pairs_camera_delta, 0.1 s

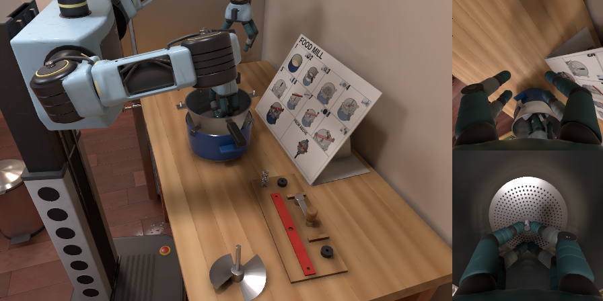R -7 -110 1071, 1 80 59, -48 -52 71, 5, tips 18 -11 131, 19 10 130, -19 5 128, -19 -5 128. L 41 -353 1177, 0 79 62, 92 24 -31, 52, tips 19 34 131, 19 -34 131, -19 -34 131, -19 34 131. Base. Camera 680, 0 -79 -61

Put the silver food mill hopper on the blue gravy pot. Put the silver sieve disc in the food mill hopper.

R: position x=+0 y=+7 z=+5 grip=-5 thumb thumb_x=+0 thumb_y=+2 thumb_z=-1 index index_x=+0 index_y=-4 index_z=-2 middle middle_x=+0 middle_y=-2 middle_z=-1 ring ring_x=+0 ring_y=+2 ring_z=-1 | L: position x=+0 y=+0 z=+0 grip=+1 thumb thumb_x=+0 thumb_y=+1 thumb_z=-1 index index_x=+0 index_y=+0 index_z=+0 middle middle_x=+0 middle_y=+0 middle_z=+0 ring ring_x=+0 ring_y=+0 ring_z=+0 | base forward=+0 left=+0 turn_left=+0.0
